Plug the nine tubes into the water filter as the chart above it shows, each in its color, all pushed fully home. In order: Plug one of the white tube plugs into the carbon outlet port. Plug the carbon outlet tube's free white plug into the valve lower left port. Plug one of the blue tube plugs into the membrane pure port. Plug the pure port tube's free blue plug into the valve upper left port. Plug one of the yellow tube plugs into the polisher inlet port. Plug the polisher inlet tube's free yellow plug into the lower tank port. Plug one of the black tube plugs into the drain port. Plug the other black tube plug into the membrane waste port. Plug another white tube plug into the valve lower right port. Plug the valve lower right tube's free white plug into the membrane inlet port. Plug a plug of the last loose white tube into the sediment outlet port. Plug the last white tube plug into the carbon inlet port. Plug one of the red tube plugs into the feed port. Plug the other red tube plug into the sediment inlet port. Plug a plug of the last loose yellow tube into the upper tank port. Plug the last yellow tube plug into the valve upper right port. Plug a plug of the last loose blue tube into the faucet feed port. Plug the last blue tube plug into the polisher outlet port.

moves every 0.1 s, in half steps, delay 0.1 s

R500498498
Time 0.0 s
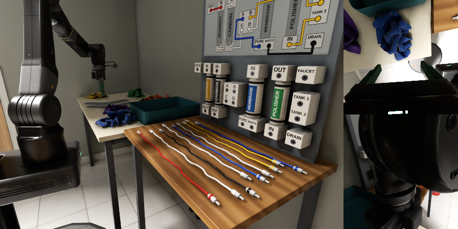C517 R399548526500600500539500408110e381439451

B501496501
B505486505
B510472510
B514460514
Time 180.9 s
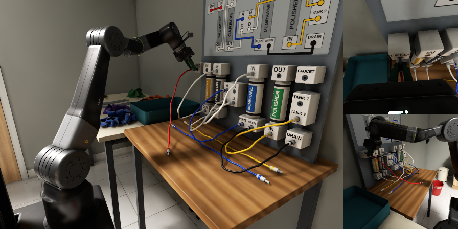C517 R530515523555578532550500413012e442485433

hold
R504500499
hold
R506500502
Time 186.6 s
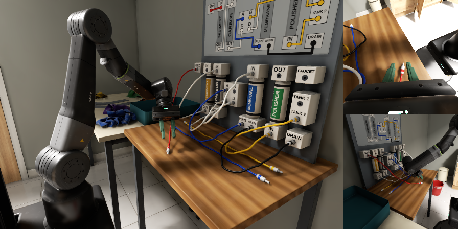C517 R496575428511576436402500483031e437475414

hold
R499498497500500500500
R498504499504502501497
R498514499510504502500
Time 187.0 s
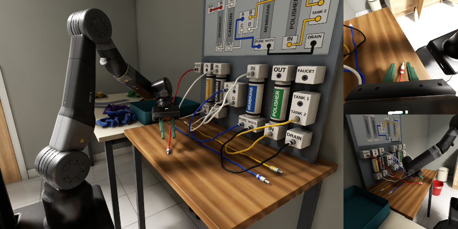C517 R496575428511577437401500483031e437475414

R498528499516506502500
R498544499525508503500
R498550499523506502500
R498544499513504500500
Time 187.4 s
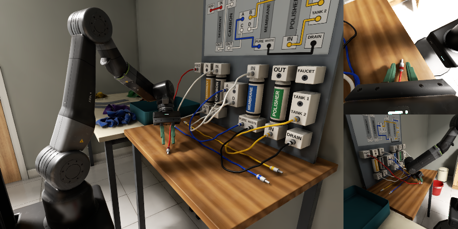C517 R496583428507585448401500488028e437475413

R498532499506502502500
R498516499
R498506499
hold
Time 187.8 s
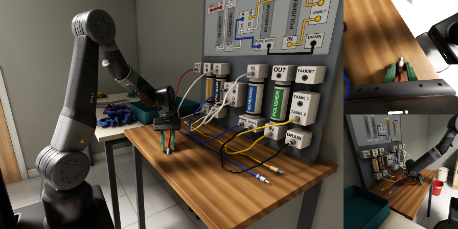C517 R495589428505587451401500489028e440476414

hold
R501500498501500498472
hold
hold
hold
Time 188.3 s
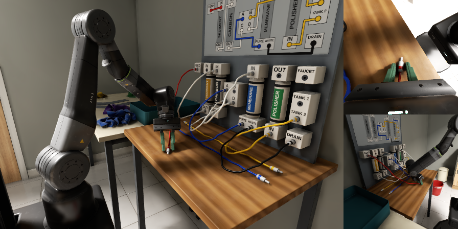C517 R495589428506587451401500489018e439476414

hold
hold
hold
hold
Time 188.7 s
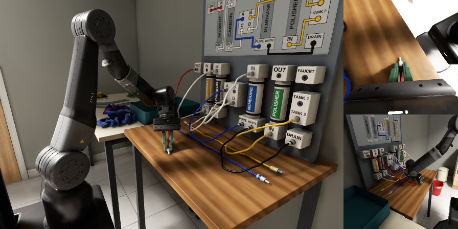C517 R496589428506587451401500489012e439476414

R498480499
R500456500500498500500
R500430506500490500500
R501414515500482500500
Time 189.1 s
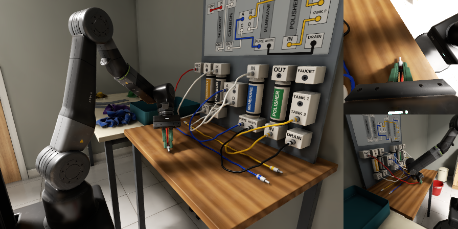C517 R496584428506587451401500488012e437475412

R500418523500472500500
R500434528499466502500
R500448530500464500500
R501456532500464500500
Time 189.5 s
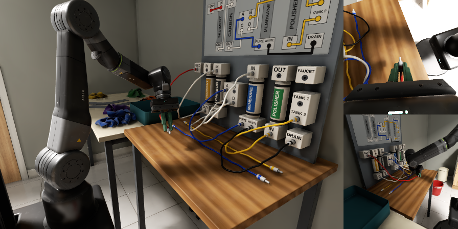C517 R496567433515587454405500469012e430472404

R501460532500464500500
R501464532500466500500
R501462532500466500500
R503460533500464500500
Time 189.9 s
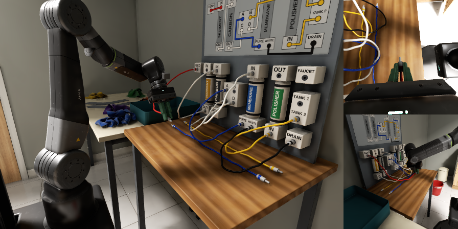C517 R496558441527587459417500444012e426470401

R502460535500464500500
R501460537501464498500
R503456539499464497500
R505454540499464497500
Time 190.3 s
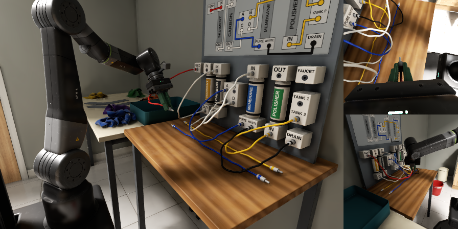C517 R496549449538587468436500424012e423470398

R508448543498466495500
R511444546496466492500
R517442553497466490500
R522442555498466489500
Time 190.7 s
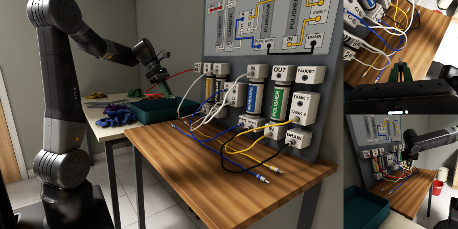C517 R498538459548585478458500409012e421469397

R529450553497466490500
R533458550498464493500
R536466547500464494500
R537470545500464494500
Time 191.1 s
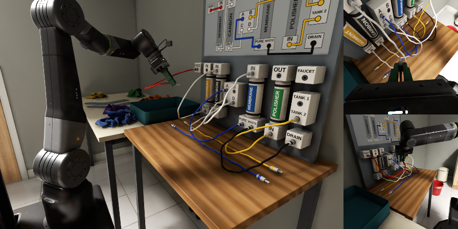C517 R504527471558581491484500401012e422470399

R537472545501464496500
R537474543501464496500
R538478542501464496500
R537478543501464498500
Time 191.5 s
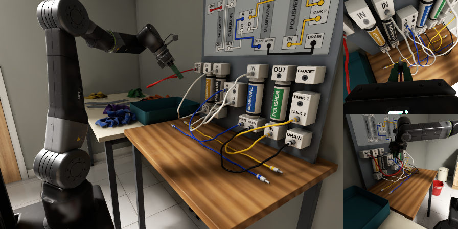C517 R512521481561579507512500401012e424470402

R539478544501466498500
R545480546501466498500
R552482549501468498500
R558488551501472498500
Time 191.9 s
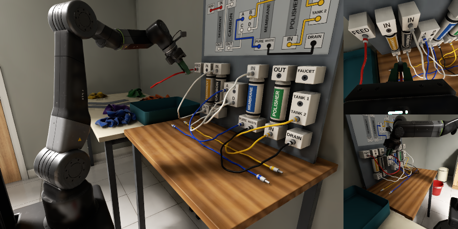C517 R521516492558578524538500407012e429472407

R559496543501484498500
R554502533501494498500
R541500521
R529498515
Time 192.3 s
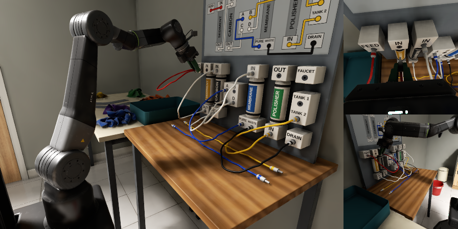C517 R534516502555578531550499413012e438477417

R515498505
hold
hold
hold
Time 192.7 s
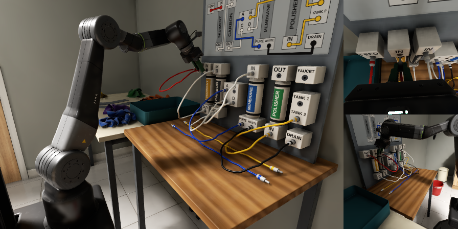C517 R538516504555577531550500413012e441479421

R500496500
R503496503
R507496505
R509498503
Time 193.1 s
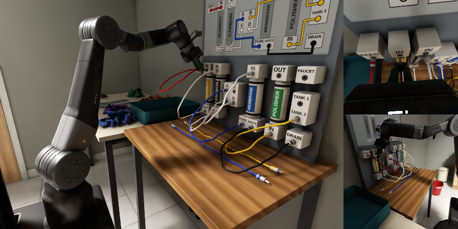C517 R539515505555577531550499413012e442479421

R511498504
R511498506
R509498505
hold
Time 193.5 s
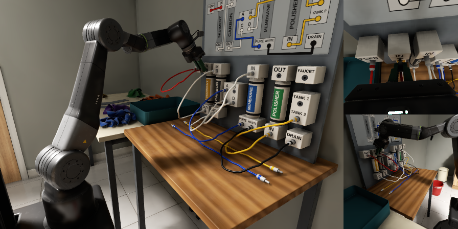C517 R541515506555578531550499413012e444480423

hold
hold
R511500506503500497500
R520502509504500495500
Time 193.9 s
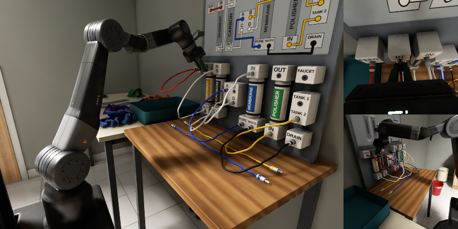C517 R542515506555578531550499413012e444481424

R529504515504500495500
R536506518505500493500
R532506516
hold
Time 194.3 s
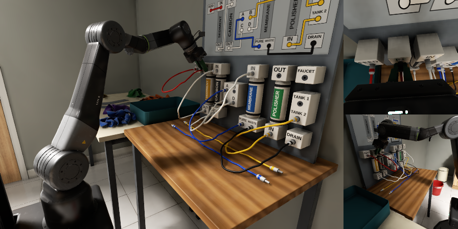C517 R543515507556577531550499413012e446482425

R519504511503498497500
R509500505503498499500
R500498500500500500500
R495498496499500502500
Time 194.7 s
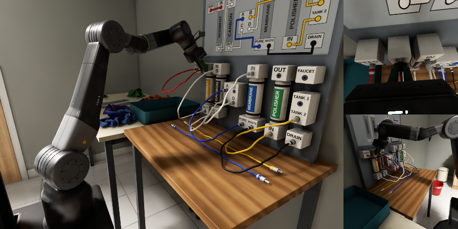C517 R543515507555577532550500413012e446482425

R495498496
hold
hold
R497498497500500500514
hold
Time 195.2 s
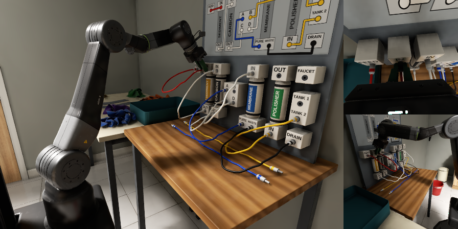C517 R543515507555577532550500413012e445481424

hold
hold
hold
hold
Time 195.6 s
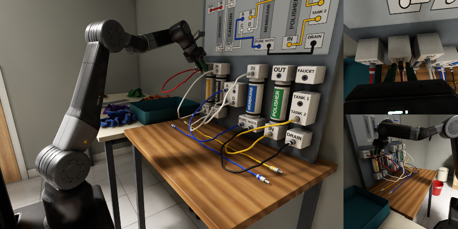C517 R542515507555577532550500413026e445481424

R492492493
R478478484
R466462464499494502500
R464450442499486502500
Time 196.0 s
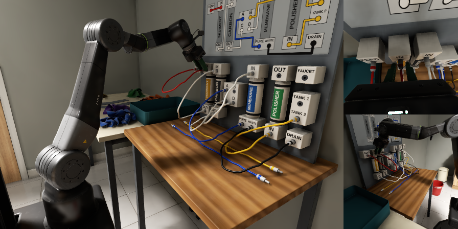C517 R540513505555577531550500413026e443480422

R469446423499478504511
R478452413497472503500
R491468407497472503500
R504486401499474504500
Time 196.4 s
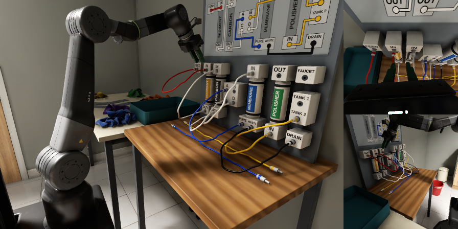C517 R534503490548579539563499422037e437474409

R514498399499476504500
R518508398497478501500
R521516401497478501500
R523520402497480501500
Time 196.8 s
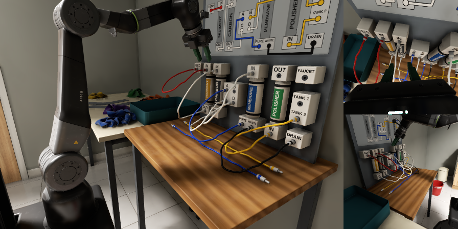C517 R537502468539580546577500436037e434471398

R527522403498482499500
R526524405500482500500
R528526406499482502500
R530528407497482501500
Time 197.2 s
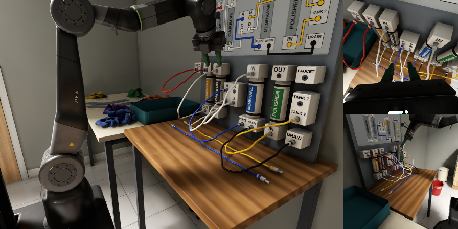C517 R543507447531580551585500448037e435471392

R530528407498482499500
R528528406498482499500
R529532408500482500500
R533536410500482500500
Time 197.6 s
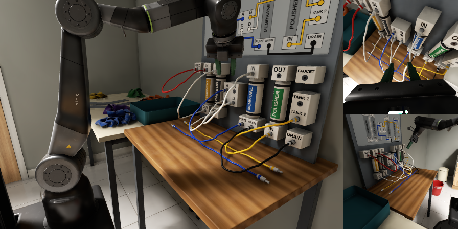C517 R550514426523581554592500461037e443472389

R532538412500482500500
R533540414500484500500
R535546417500484500500
R537550422500482500500
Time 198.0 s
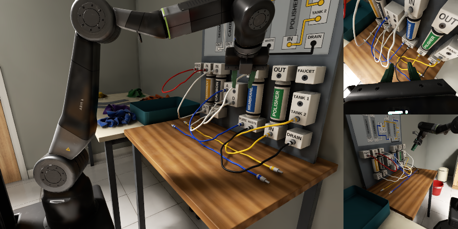C517 R558522406516580557596500473037e455476384

R538554426500482500500
R540560432500484500500
R542564437503484499500
R542568443503484499500
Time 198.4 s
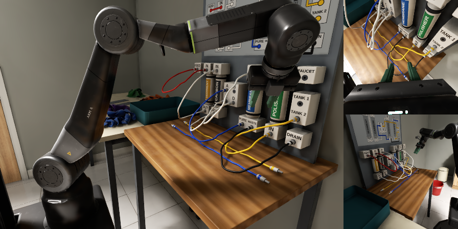C517 R567535390508580559599500487037e471484377

R543574452503486499500
R545580463503486499500
R544582472504488499500
R545584482504488499500
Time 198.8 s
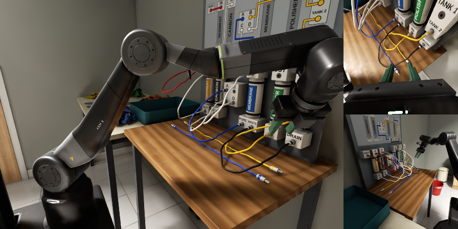C517 R577551379501579562600500499037e487497371

R538574488503490499500
R528556493503494499500
R514532497503496499500
R504512499
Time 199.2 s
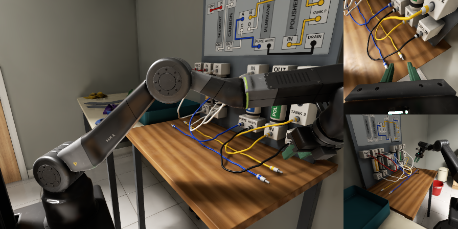C517 R586568375496577564600500506037e500511367

hold
hold
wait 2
R497498501
R497498503
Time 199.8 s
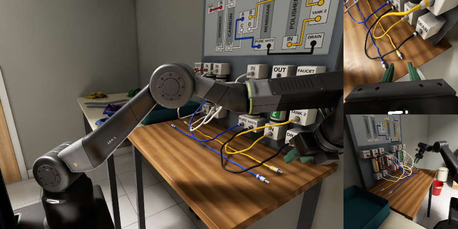C517 R587570375496576564600500507037e501513367

hold
hold
hold
R497516509500498500500
R496536518
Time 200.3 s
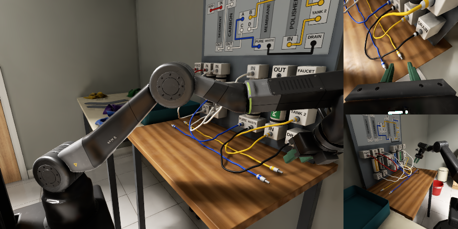C517 R587570376496576564600500507037e501512367

R495558530500496500500
R494568540500494500500
R493558549500494500500
R492536552
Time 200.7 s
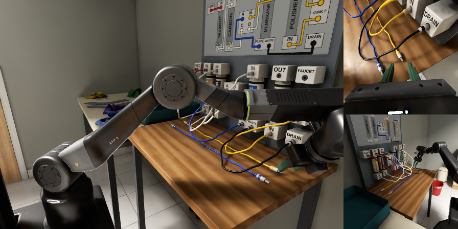C517 R586582382493576564599500510037e503514370

R490518552
R492508544
R495504526
R497504508
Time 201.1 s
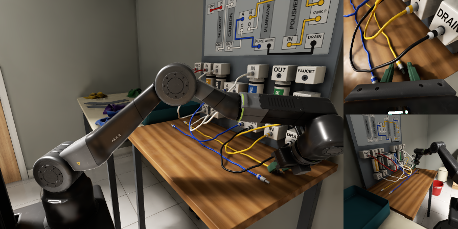C517 R585588393492576564599500512037e502513375

hold
hold
R498498499500500500471
hold
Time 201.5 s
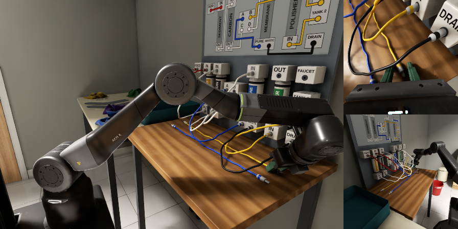C517 R585588393492576564599500512037e502513376

R497498501
hold
hold
hold
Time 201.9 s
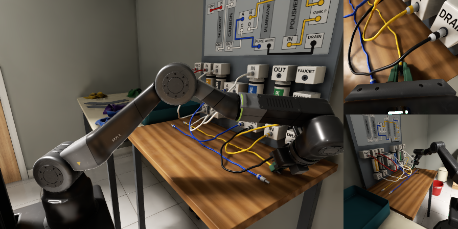C517 R585588393492576564599500512012e502513376

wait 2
R497496480
R494492457
R484486439
R466480430
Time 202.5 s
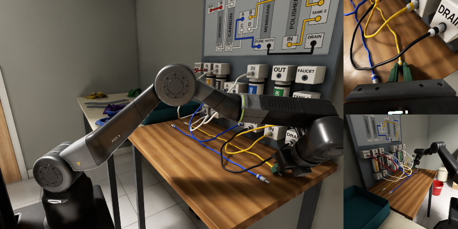C517 R585588389492576564599500512012e502513373

R441474434
R423472444
R412478449498502499500
R408488449497504501500
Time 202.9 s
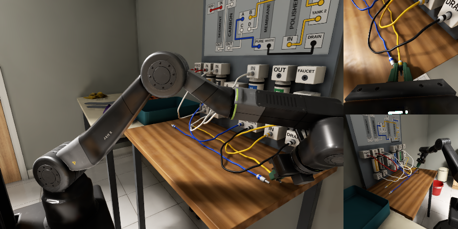C517 R573583374493576564599500511012e495505367

R408494449499506502500
R410498450500506500500
R408502454500506500500
R411502459500506500500
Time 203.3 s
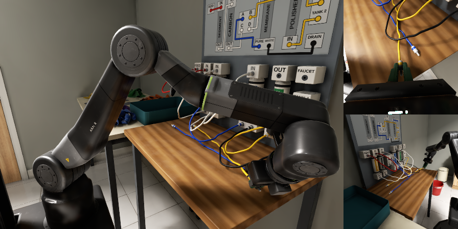C517 R554582363496576564600500507012e481493362

R417502472
R422506486499502502500
R428508499
R437510504
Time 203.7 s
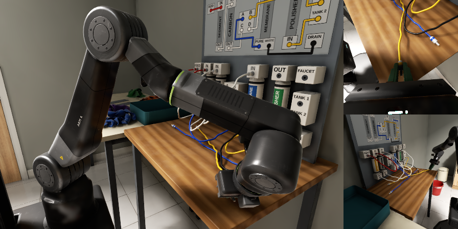C517 R535583356498576565600500503012e470486360

R456518505
R475526504500498500516
R490518503
hold
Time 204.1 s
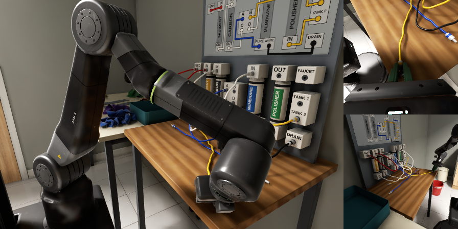C517 R525587357498576565600500503012e466484360

hold
hold
hold
hold
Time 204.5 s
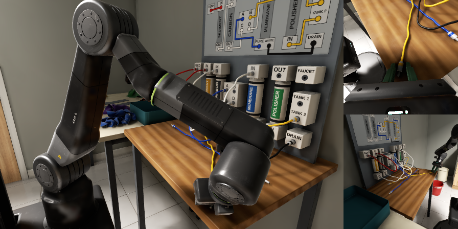C517 R525588357498576565600500504028e466484360

R497488501
R497474501
R497458501
R500450500
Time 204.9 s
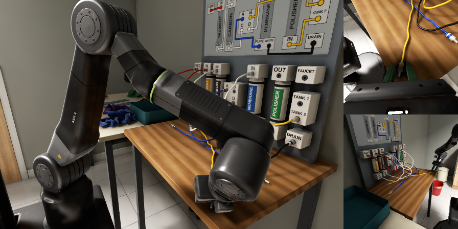C517 R525585357498576565600500504028e465483361

R500454500
R497468501
R497484501
hold
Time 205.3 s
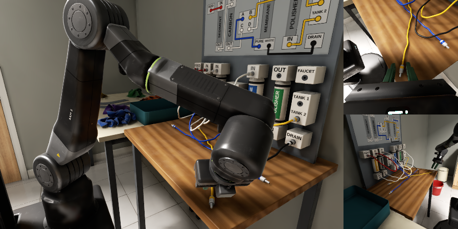C517 R525576357497576564600500504028e461480363

R499498502
hold
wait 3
R500500500
hold
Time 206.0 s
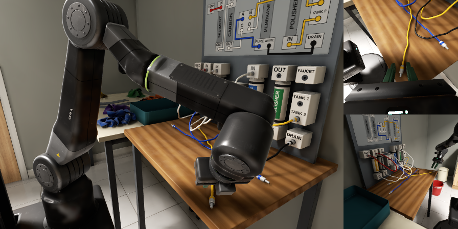C517 R525575357497576565600500504028e460480363

hold
hold
R499498502497508501497
R501498503497516503500
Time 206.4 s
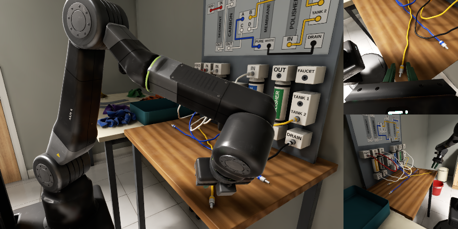C517 R525576357498576564600500503028e461480363

R504496501497526503500
R504496499494534504500
R504494499494536504500
R506494502493536506500
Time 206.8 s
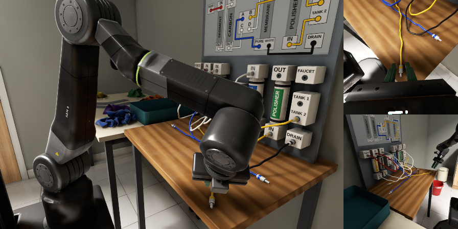C517 R526575357509579561598503481025e456478365

R506496500493536506500
R504496499494536504500
R504494499494536504500
R505494498493536506500
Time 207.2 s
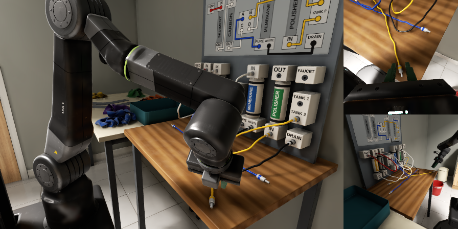C517 R528574357522582553589506455025e450475368

R505496498493536506500
R504496499494536504500
R504496499494538504500
R503494499494538504500
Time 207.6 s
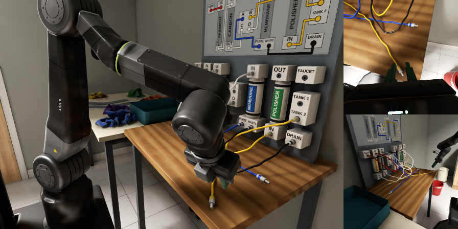C517 R529574356531585542573507432025e444473372

R503496499494536504500
R503496497496536505500
R503496497496536505500
R503496499494536504500
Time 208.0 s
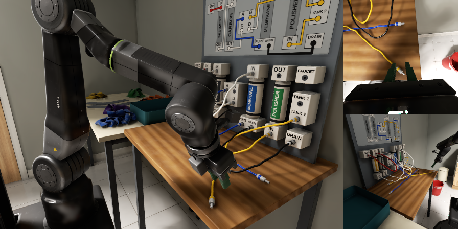C517 R530573355538588529550506414025e439471375

R503494499494536504500
R501496496497538503500
R501496496497538503500
R501496498497538503500
